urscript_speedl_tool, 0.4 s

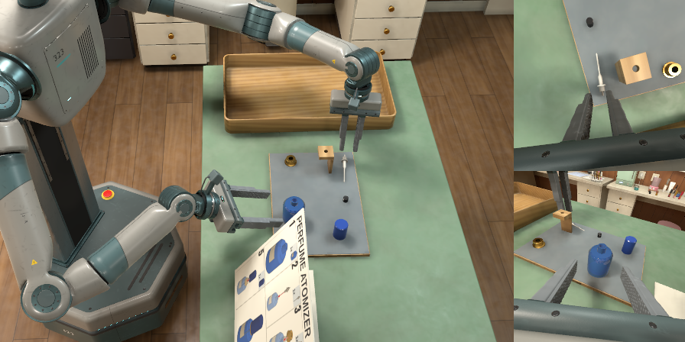R 45 1259 907, 83 47 29, 33 0 -94, 82. L 264 1278 1135, -2 99 -17, -99 0 10, 26. Base. Camera 1342, 1 77 63, 100 -1 0

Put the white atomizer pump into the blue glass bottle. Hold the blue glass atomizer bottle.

speedl(in_tool([-0.003, -0.001, 0.105, 0.00, 0.00, 0.00]), a=5) # right
rq_move(92) # right
speedl(in_tool([0.004, 0.016, 0.043, 0.01, -0.02, -0.04]), a=5) # left
rq_move(204) # left
set_base([0.000, 0.000, 0.000])
